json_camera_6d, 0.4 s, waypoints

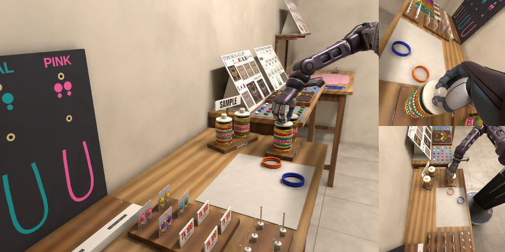R 350 -24 1008, 4 95 31, -86 19 -47, 14, tips 12 27 104, 18 52 105, 3 56 105, -11 50 102, -23 52 92. Base. Camera 454, -4 -95 -32
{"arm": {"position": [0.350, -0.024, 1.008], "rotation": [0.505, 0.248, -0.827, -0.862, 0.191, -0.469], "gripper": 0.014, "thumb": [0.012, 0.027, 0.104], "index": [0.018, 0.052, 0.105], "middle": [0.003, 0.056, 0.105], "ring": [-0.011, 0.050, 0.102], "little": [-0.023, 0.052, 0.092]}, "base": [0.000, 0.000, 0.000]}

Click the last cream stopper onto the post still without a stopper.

{"arm": {"position": [0.351, -0.022, 1.009], "rotation": [0.504, 0.248, -0.827, -0.863, 0.191, -0.468], "gripper": 0.000, "thumb": [0.015, 0.044, 0.097], "index": [0.017, 0.042, 0.101], "middle": [0.004, 0.047, 0.101], "ring": [-0.011, 0.050, 0.102], "little": [-0.023, 0.052, 0.092]}, "base": [0.000, 0.000, 0.000]}
